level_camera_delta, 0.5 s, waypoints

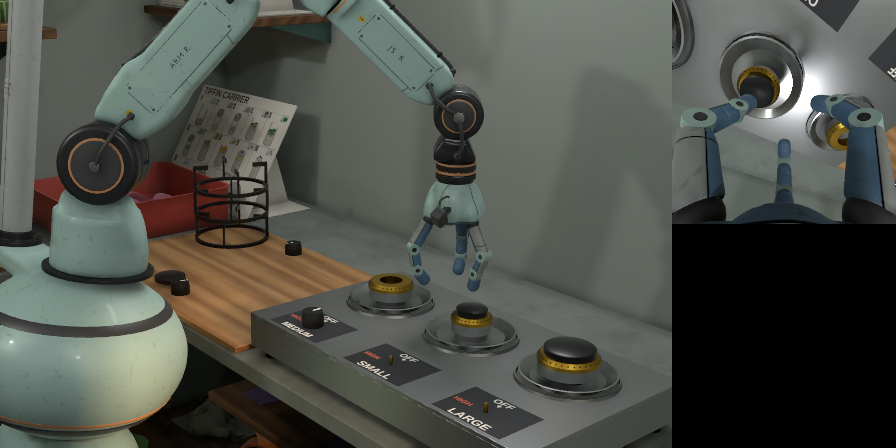R 181 508 1432, 0 100 0, -63 0 77, 69, tips 0 -43 147, 37 21 146, -37 22 147. Base. Camera 673, 0 29 96, 100 -1 0

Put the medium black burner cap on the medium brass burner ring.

R353519635500482501503t500499500i501501500m499501500
